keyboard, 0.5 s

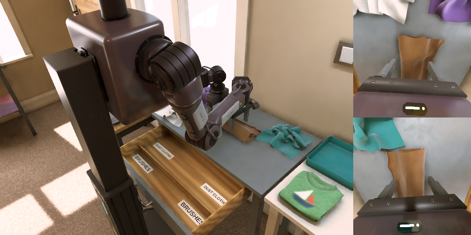R 217 759 946, 0 100 0, -79 0 -62, 86. L 133 759 1050, 1 100 0, 79 0 61, 86. Base. Camera 1613, -6 59 80, 100 10 0

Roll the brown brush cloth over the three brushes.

R> f12 L> a1 f13 s1
